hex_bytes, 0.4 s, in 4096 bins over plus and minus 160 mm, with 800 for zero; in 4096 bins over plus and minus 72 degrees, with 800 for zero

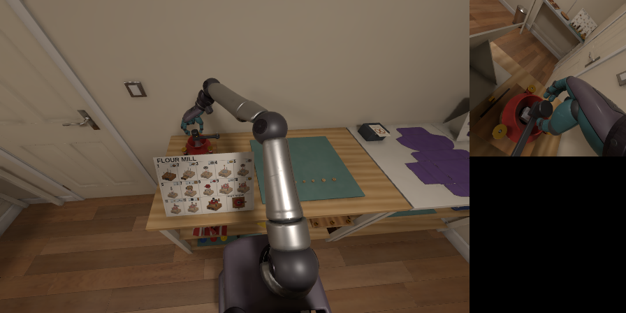R -202 520 608, 0 100 1, -98 0 -20, 44, tips 15 17 125, 23 76 125, 7 77 126, -10 40 66, -21 40 59. Base. Camera 759, 0 76 65, 100 0 0

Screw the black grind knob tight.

7F47F58007FF81086BA728018448008027BA8018007AA800800800800800800800800800800
